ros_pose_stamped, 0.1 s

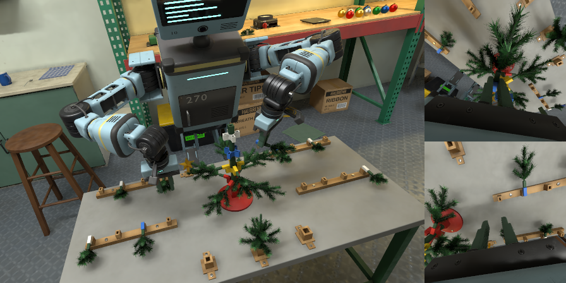R 485 -246 193, -11 0 -99, 0 -100 0, 28. L 475 104 287, -18 -13 -97, 61 -79 -1, 11. Base. Camera 1113 -186 769, -82 15 -56, 24 97 -9
right_pose: {position: {x: 0.4848, y: -0.2458, z: 0.1934}, orientation: {x: -0.999, y: -0.002, z: 0.054, w: 0.002}}
right_gripper: {position: 0.0276}
left_pose: {position: {x: 0.4748, y: 0.1044, z: 0.2869}, orientation: {x: 0.941, y: 0.320, z: -0.108, w: 0.033}}
left_gripper: {position: 0.0108}
base: {forward: 0.0000, left: 0.0000, turn_left: 0.000}

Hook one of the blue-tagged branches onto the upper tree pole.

right_pose: {position: {x: 0.4956, y: -0.2895, z: 0.1537}, orientation: {x: -0.997, y: -0.002, z: 0.079, w: -0.001}}
left_pose: {position: {x: 0.4687, y: 0.0625, z: 0.2972}, orientation: {x: 0.925, y: 0.364, z: -0.105, w: 0.042}}
left_gripper: {position: 0.0000}
